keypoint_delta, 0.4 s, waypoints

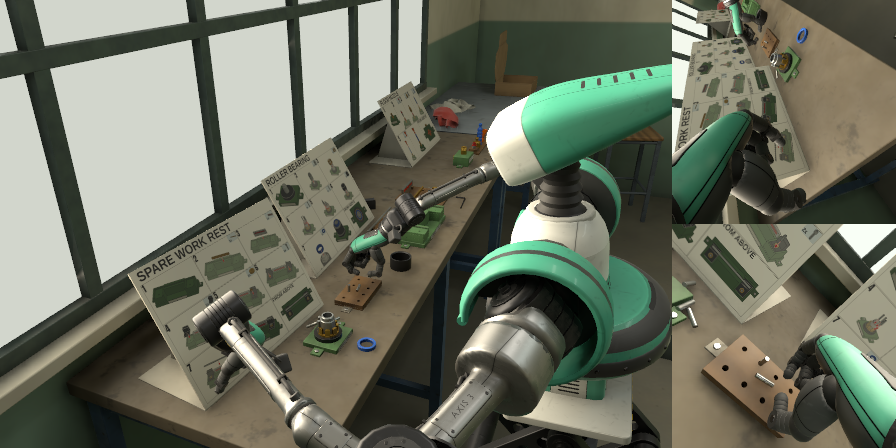R 45 738 1264, -4 100 1, -97 -5 26, 9, tips 17 29 106, 18 63 108, 7 44 74, -10 40 66, -21 39 59. L -196 635 773, -40 91 12, -41 -6 -91, 39, tips 15 -10 125, 15 -83 126, 6 -44 74, -10 -40 66, -22 -39 59. Base. Camera 782, -1 42 91, 100 3 0

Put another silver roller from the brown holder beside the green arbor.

R497503498496501502504501500t500501500i500501500m500500500r500500500l500500501 L500500500501501504498500496t500500500i500499500m500500500r500500499l501500499 B500500500
